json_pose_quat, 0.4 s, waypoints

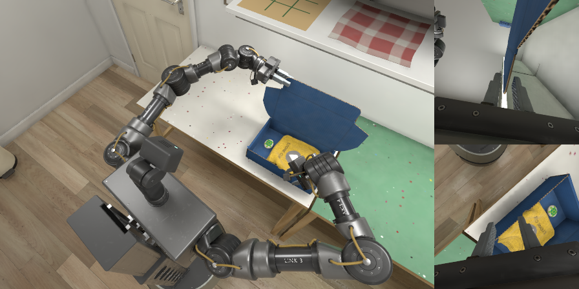R 463 -268 171, 7 29 -95, 30 91 30, 40. L 716 -39 345, 12 -99 -10, 99 12 0, 21. Base. Camera -6 -312 1060, 37 35 -86, 67 -74 -1
{"right": {"position": [0.463, -0.268, 0.171], "rotation": [0.013, 0.156, 0.976, 0.150], "gripper": 0.040}, "left": {"position": [0.716, -0.039, 0.345], "rotation": [0.501, 0.494, 0.555, -0.444], "gripper": 0.021}, "base": [0.000, 0.000, 0.000]}

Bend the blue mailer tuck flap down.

{"left": {"position": [0.716, -0.039, 0.344], "gripper": 0.015}}
